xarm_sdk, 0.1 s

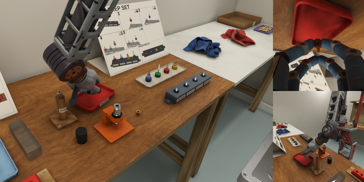R 824 171 69, 43 -53 -73, 79 62 1, 8, tips 19 -13 146, 18 11 146, -18 4 146, -18 -6 146. Camera 272 513 500, 56 -60 -57, -69 -72 8
arm.set_servo_cartesian([824.5, 171.4, 69.1, 179.1, 42.7, 127.6])
arm.set_gripper_position(56)
arm.move_thumb(18.5, -13.2, 146.2)
arm.move_index(18.4, 11.2, 145.7)
arm.move_middle(-18.4, 4.1, 146.0)
arm.move_ring(-18.4, -5.8, 145.7)

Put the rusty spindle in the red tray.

arm.set_servo_cartesian([824.5, 171.5, 66.1, 179.3, 42.8, 127.8])
arm.set_gripper_position(0)
arm.move_thumb(18.5, 5.8, 137.4)
arm.move_index(18.4, -15.0, 132.0)
arm.move_middle(-18.4, -22.0, 129.6)
arm.move_ring(-18.4, 19.4, 130.4)
